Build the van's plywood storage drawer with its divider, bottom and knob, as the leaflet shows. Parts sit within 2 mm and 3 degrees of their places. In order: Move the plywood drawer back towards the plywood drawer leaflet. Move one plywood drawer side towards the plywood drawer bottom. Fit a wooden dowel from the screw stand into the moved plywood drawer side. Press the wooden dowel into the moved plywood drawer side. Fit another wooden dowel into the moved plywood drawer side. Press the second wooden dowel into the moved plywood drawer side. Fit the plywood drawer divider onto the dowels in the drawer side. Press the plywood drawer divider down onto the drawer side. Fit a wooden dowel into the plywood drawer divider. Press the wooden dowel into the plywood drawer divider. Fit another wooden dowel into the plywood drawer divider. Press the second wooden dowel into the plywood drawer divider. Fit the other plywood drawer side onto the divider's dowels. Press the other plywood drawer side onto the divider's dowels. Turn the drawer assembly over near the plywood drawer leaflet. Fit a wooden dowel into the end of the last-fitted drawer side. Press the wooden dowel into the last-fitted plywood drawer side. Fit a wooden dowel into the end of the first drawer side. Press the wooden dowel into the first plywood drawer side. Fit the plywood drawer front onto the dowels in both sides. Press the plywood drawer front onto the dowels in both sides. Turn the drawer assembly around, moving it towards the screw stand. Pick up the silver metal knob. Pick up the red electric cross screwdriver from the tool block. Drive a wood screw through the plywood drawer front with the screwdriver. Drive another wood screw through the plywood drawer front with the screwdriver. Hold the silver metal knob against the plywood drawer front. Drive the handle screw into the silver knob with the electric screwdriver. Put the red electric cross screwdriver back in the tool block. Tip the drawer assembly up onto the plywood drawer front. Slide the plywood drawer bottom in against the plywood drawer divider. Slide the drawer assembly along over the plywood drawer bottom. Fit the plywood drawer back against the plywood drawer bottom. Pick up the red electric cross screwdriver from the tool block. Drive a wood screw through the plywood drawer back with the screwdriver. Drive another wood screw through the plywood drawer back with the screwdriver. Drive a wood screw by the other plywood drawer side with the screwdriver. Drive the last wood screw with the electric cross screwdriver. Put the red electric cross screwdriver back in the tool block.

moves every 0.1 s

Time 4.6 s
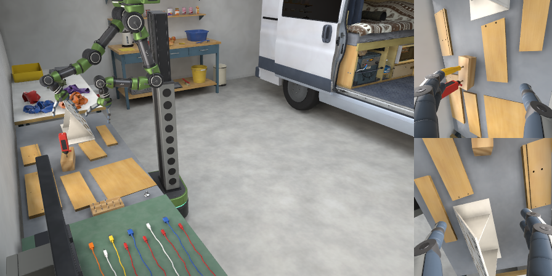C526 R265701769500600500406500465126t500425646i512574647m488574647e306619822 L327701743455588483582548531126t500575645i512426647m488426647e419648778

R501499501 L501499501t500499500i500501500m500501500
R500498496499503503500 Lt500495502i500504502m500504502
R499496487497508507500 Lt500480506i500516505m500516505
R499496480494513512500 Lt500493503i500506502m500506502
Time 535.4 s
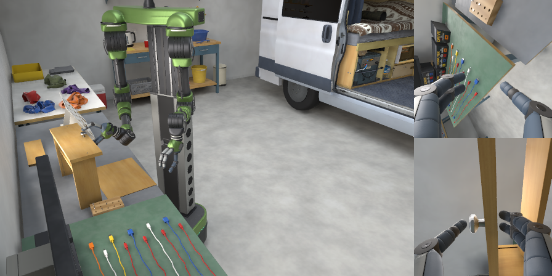C526 R342687645418499443499600500055t500463646i512535647m488536647e369672754 L453710600466571438539570559061t500539645i512461646m488461647e472671708

Rt500505500i500495500m500495500
Rt500505500i500495500m500495500
Rt500505500i500495500m500495500
Rt500505500i500494500m500495500
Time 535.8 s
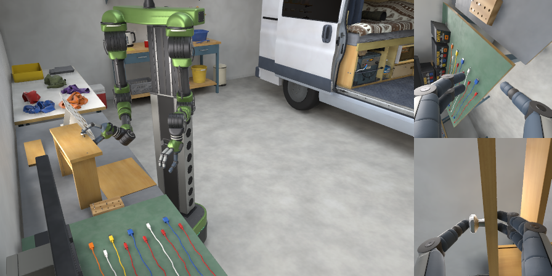C526 R342687645418499443499600500044t500469646i512530647m488530647e369672754 L453710600466571438539570559061t500539645i512461646m488461647e472671708

Rt500505500i500494500m500495500
Rt500502500i500494500m500495500
Rt500505499i500496499m500497499
Rt500520493i500485495m500486496
Rt500535483i500472489m500473490
Rt500544474i500463483m500464484
R501500501t500543475
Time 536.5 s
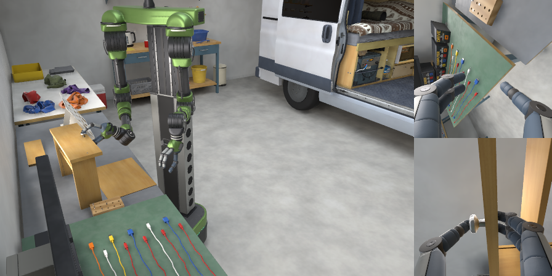C526 R342687645418499443499600500037t500473644i512527646m488527646e369672754 L453710600466571438539570559061t500539645i512461646m488461647e472671708

Ri500463483m500464484
hold
hold
hold
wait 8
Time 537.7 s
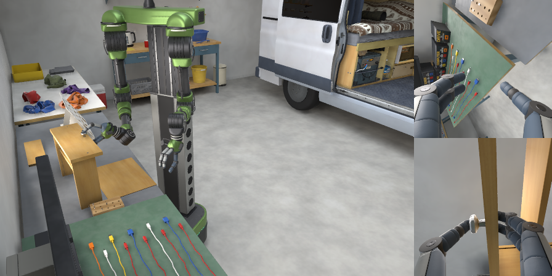C526 R342687645418500443499600500036t500473644i512527646m488527646e369672754 L453709600466571438539570559061t500539645i512461646m488461647e472671708

hold
hold
hold
hold
Rt500542476
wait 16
Ri500462483
hold
hold
R495498497501500498500
R487494491503500495500
R477490485505500492500t500542477
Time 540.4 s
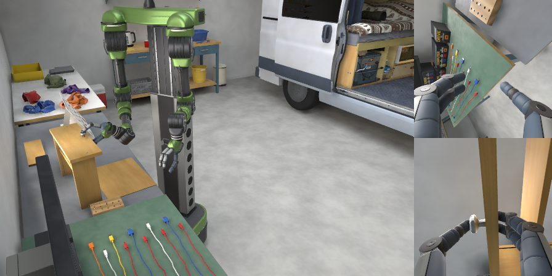C526 R341687645418501443501600501036t500473644i512527646m488527646e369672755 L453709600466571438539570559061t500539645i512461646m488461647e472671708

R470488480507500490500m500463484
R466488477508500489500
R465489476508500488500
R464491476508500488500
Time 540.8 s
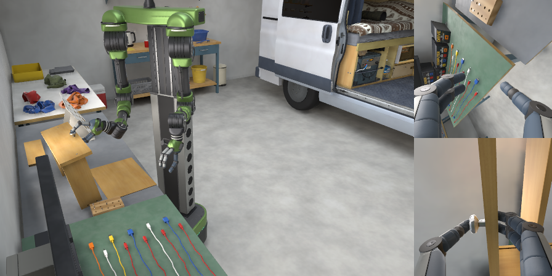C526 R330682637419518445515598511036t500473644i512527646m488527646e372672754 L454709600466571438539570559061t500539645i512461646m488461647e472671708

R464493476508500488500
R464495476508500488500
R464497476508500488500
R464499476508500488500m500464484
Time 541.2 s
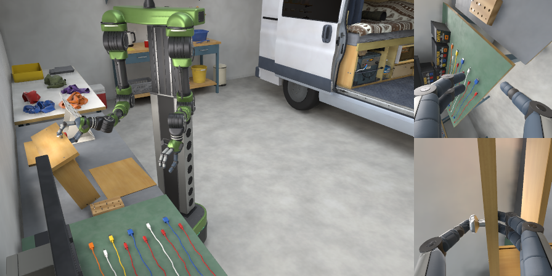C526 R317681628423536448530593521036t500473644i512527646m488527646e374673747 L453710600466571438539570559061t500539645i512461646m488461647e472671708

R464501476508500488500
R466500477508500488500
R468497479507500489500
R477489484506500491500
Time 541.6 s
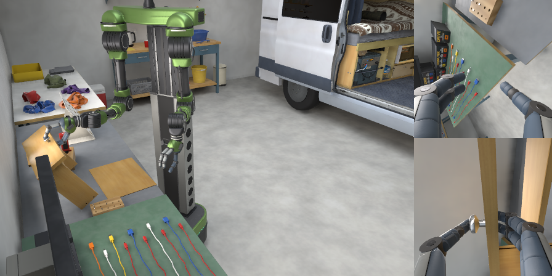C526 R305681620430553452543585530036t500473644i512527646m488527646e373674735 L453710599466571439539570559061t500539645i512461646m488461647e472671708

R489477492m500463484
R506468503i500461482
R524465514t500540476i500461483m500462484
R539473524i500460482m500461483
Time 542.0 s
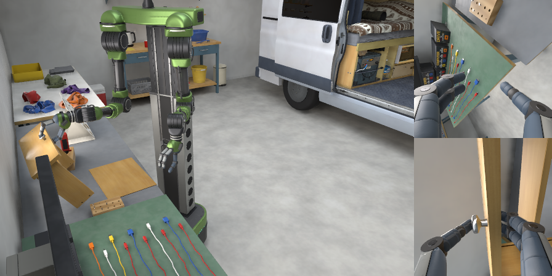C526 R304675619432557454547582533036t500477643i512530647m488530647e372674733 L453710599466571439539570560061t500539645i512461646m488461647e472671709

R546481531t500538477m500460482
R546492535t500538478i500458481m500459482
R543501536499501501500
R536507533
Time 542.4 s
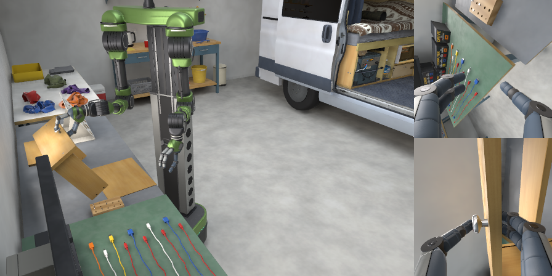C526 R318672629432557454547582533036t500477643i512531647m488531647e374673745 L453709600466571438539570559061t500539645i512461646m488461647e472670709

R527509526498501501500
R517507518
R510503510t500537479
R505499505
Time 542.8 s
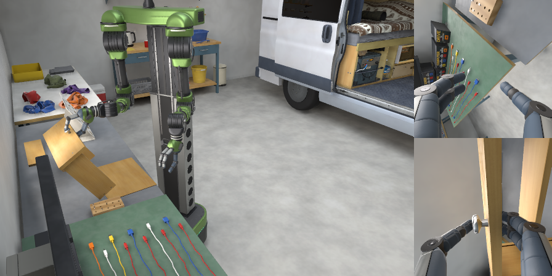C526 R326676637431557454547582531036t500477643i512531647m488531647e373672754 L453709600466571439539570559061t500539645i512461646m488461647e472671709

hold
hold
hold
hold
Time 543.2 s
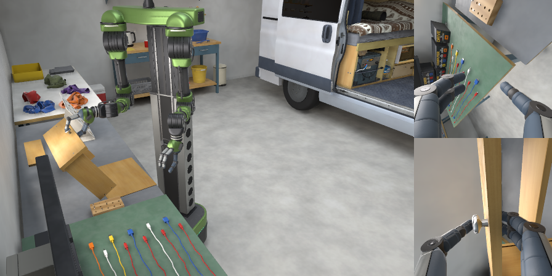C526 R327677637431556454547583531036t500477643i512531647m488531647e373672754 L453710599466571439539570559061t500539645i512461646m488461647e472671709

hold
hold
hold
hold
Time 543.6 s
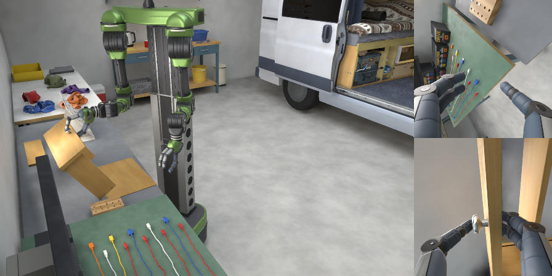C526 R327677637431556454547583531036t500477643i512531647m488531647e373672754 L453710599466571439539570559061t500539645i512461646m488461647e472671709

hold
hold
hold
hold
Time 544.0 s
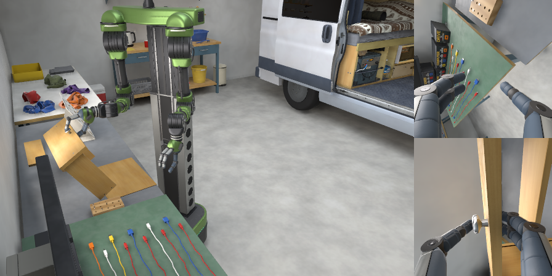C526 R327677637431556454547583531036t500477643i512531647m488531647e373672754 L453710599466571439539570559061t500539645i512461646m488461647e472671709

hold
hold
hold
hold
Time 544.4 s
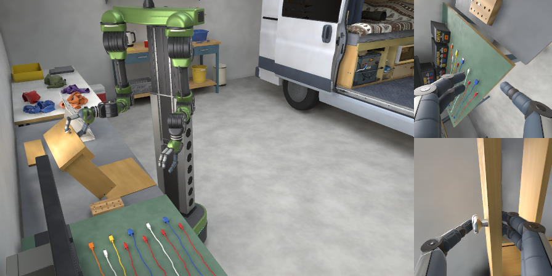C526 R327677637431556454547583531036t500477643i512531647m488531647e373672754 L453710599466571439539570559061t500539645i512461646m488461647e472671709

Rm500458481
hold
hold
hold
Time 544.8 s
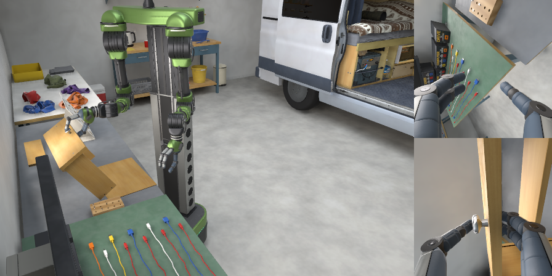C526 R327677637431556454547583531036t500477643i512531647m488531647e373672754 L453710599466571439539570559061t500539645i512461646m488461647e472671709

Rt500537480
hold
hold
hold
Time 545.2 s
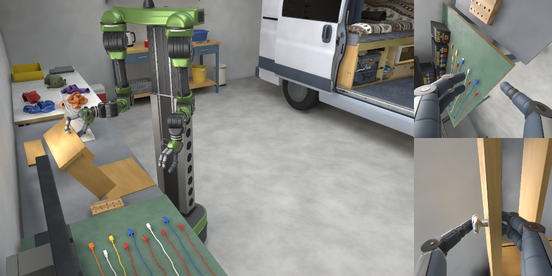C526 R327677637431556454547583531036t500477643i512531647m488531647e373672754 L453710599466571439539570559061t500539645i512461646m488461647e472671709

hold
hold
hold
hold
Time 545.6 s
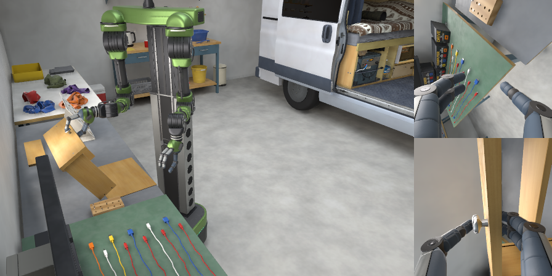C526 R327677637431556454547583531036t500477643i512531647m488531647e373672754 L453710599466571439539570559061t500539645i512461646m488461647e472671709

hold
hold
hold
hold
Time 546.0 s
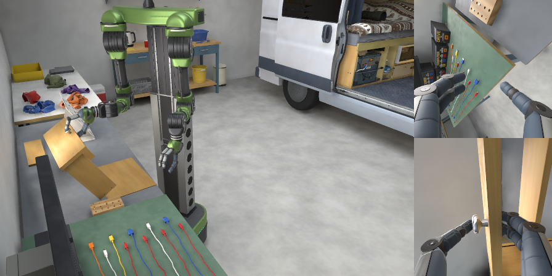C526 R327677637431556454547583531036t500477643i512531647m488531647e373672754 L453710599466571439539570559061t500539645i512461646m488461647e472671709

hold
hold
hold
hold
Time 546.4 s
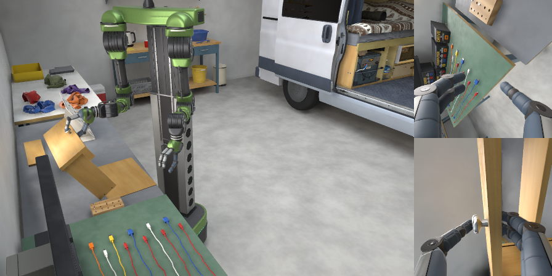C526 R327677637431556454547583531036t500477643i512531647m488531647e373672754 L453710599466571439539570559061t500539645i512461646m488461647e472671709

hold
hold
hold
R508498506499499501500
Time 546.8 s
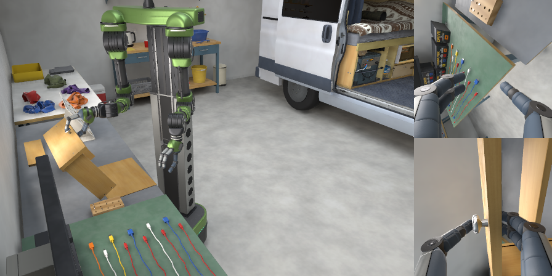C526 R327677637431556454547583531036t500477643i512531647m488531647e373672754 L453710599466571439539570559061t500539645i512461646m488461647e472671709

R514500509499498501500
R514503509t500536481
R509504506500498500500
R499504499501499498500
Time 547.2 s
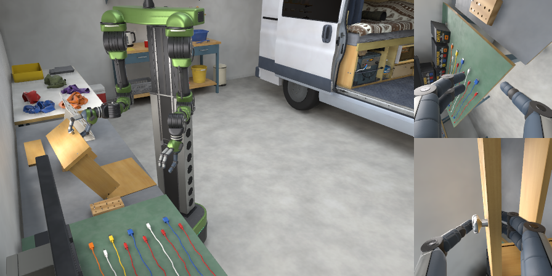C526 R330679639432556453546583532036t500477643i512531647m488531647e372672757 L453710600466571438539570559061t500539645i512461646m488461647e472671709

R490504493503500496500
R479504487505500492500
R472504482506500490500t500538477i500459482m500460483
R468505480507500489500
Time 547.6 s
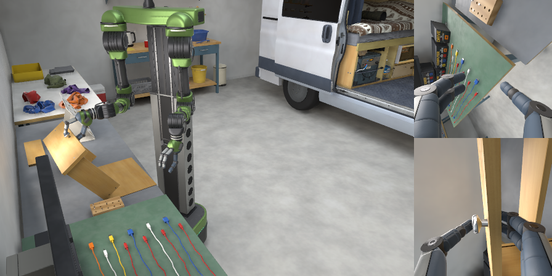C526 R325681636436563455552578536036t500477643i512531647m488531647e374673751 L453710599466571439539570559061t500539645i512461646m488461647e472671708

R467507479507500488500
R468509479507500488500
R468510479507500488500
R469512479507500488500
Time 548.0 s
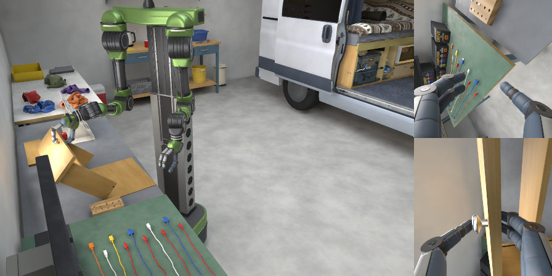C526 R312687627448577463564564544036t500477643i512531647m488531647e373674737 L453710599466571439539570559061t500539645i512461646m488461647e472671709

R469514480508500488500
R470515480508500488500
R471517481507500488500
R472519482507500488500
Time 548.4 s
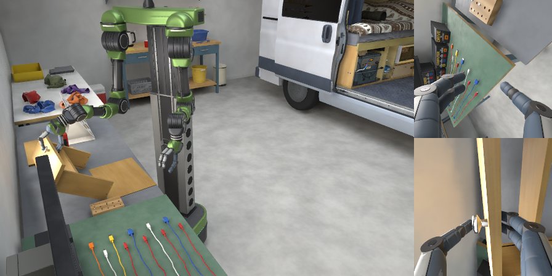C526 R301694619461588472572548550036t500477643i512531647m488531647e367672722 L453710599466571439539570559061t500539645i512461646m488461647e472670709

R473520482507500488500
R474522483508500488500
R475523484507500489500
R476525484507501489500
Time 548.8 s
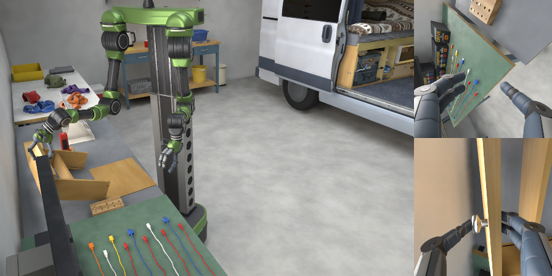C526 R292703613473594480577533554036t500477643i512531647m488531647e358668709 L453710599466571439539570559061t500539645i512461646m488461647e472670709

R477526485507501488500
R478527486508501488500
R479528486508500488500
R480529487507500488500
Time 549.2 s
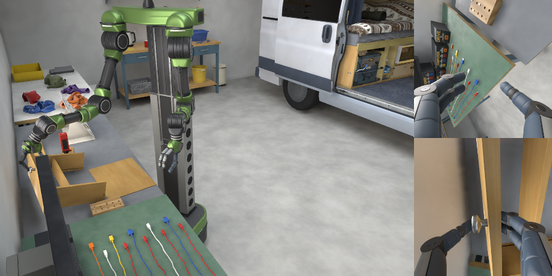C526 R283716607490599491582513556036t500477643i512530647m488530647e348660696 L453710599466571439539570559061t500539645i512461646m488461647e472670709

R482528488507500489500
R487521492505500491500
R492512495504501494500
R495506497502501496500
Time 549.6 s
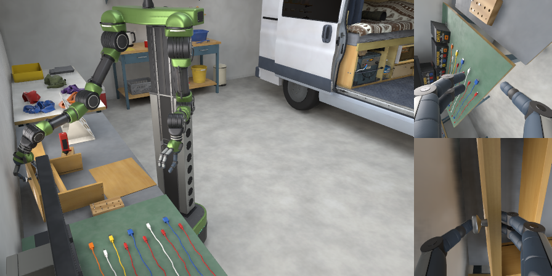C526 R277726604502600499582499557036t500477643i512530647m488530647e338649685 L453710599466571439539570559061t500539645i512461646m488461647e472670709

R497503498501501498500
R498500499501500499500
hold
hold
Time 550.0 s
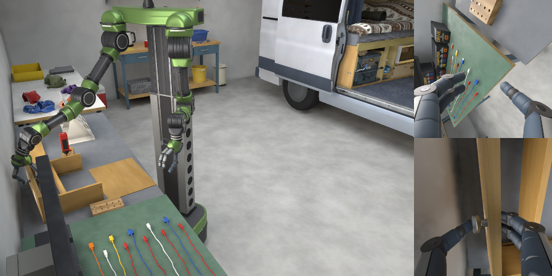C526 R276728603505600501582496557036t500477643i512530647m488530647e335644681 L453710600466571438539570559061t500539645i512461646m488461647e472670709

hold
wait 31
Lt500501500m500499500
Lt500507502i500494502m500494502
Lt500518503i500482503m500482503
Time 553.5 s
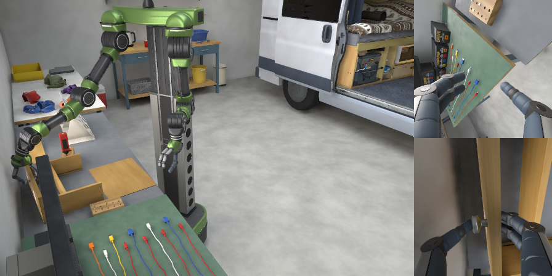C526 R276728603504600501582496557036t500477643i512530647m488530647e335644681 L453710599466571439539570559064t500541646i512460647m488460647e472670709

Lt500528501i500475501m500475501
Lt500527499i500474499m500473499
Lt500519497i500481497m500481497
Lt500509498
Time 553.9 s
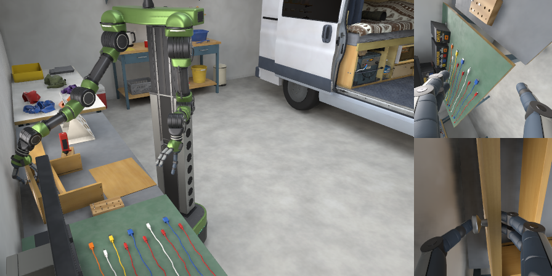C526 R276728603504600501582496557036t500477643i512530647m488530647e335644681 L453710599466571439539570559125t500572646i512431648m488430648e472670709

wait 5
Rt500536480i500463485m500463485
Rt500518494i500482496m500482496
Rt500499500i500500501m500500501
Rt500498500i500502500m500502500
